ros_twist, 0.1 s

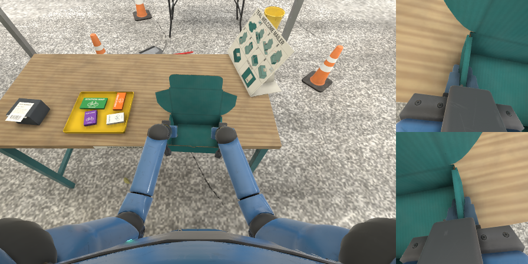R 597 -107 835, 61 -2 -79, -5 -100 -1, 13. L 609 132 835, 61 -5 -79, -6 -100 2, 14. Base. Head 0 57. Camera 98 0 1609, 54 0 -84, 0 -100 0

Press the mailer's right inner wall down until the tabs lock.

right_twist: {linear: {x: 0.000, y: 0.022, z: -0.004}, angular: {x: 0.00, y: 0.00, z: 0.00}}
right_gripper: {position: 0.000}
left_twist: {linear: {x: -0.005, y: -0.022, z: 0.001}, angular: {x: 0.00, y: 0.00, z: 0.00}}
left_gripper: {position: 0.001}
cmd_vel: {linear: {x: 0.000, y: 0.000}, angular: {z: 0.00}}
head: {pan: 0.00, tilt: 0.00}
